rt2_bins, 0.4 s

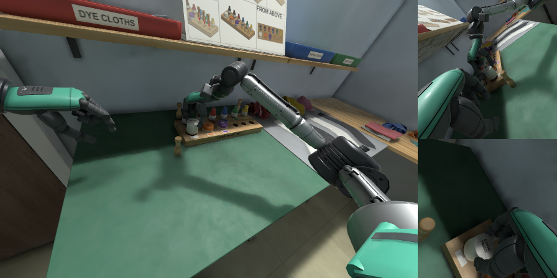R 641 -230 827, 3 -4 -100, 85 53 0, 24, tips 16 20 124, 15 73 126, 7 45 63, -10 43 56, -22 41 51. L 580 34 867, 5 -43 -90, -11 89 -43, 21, tips 15 -22 124, 15 -71 125, 6 -44 75, -10 -40 66, -22 -39 59. Base. Head -28 20. Camera 246 -44 1106, 64 -44 -62, -44 -88 17

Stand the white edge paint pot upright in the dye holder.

0 130 128 127 128 128 128 230 128 128 128 128 128 128 128 128 128 128 128 128 128 128 128 128 128 128 128 128 128 200 128 128 128 128 128 128 128 128 128 128 128 128 128 128 128 128 128 128 128 128
